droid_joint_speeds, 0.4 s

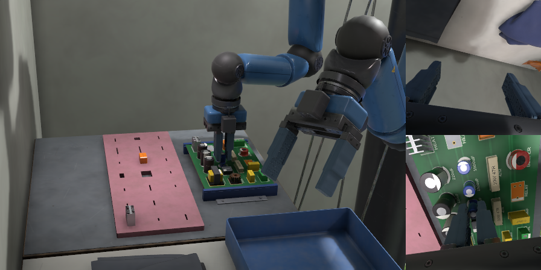R joints -13 -14 118 0 -104 -55, 340 -156 58, 0 0 -100, -93 37 0, 15. L joints 17 20 118 0 -94 -17, 607 379 315, 65 20 -73, -7 98 20, 94. Torso joints 735. Base. Camera 1129 908 700, -52 -75 -41, -83 55 3

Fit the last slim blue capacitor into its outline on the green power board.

[0.01, 0.01, -0.06, 0.02, 0.04, 0.01, 0.88, 0.00, 0.00, 0.00, 0.00, 0.00, 0.00, 0.00, 0.000, 0.000, 0.000, 0.000]
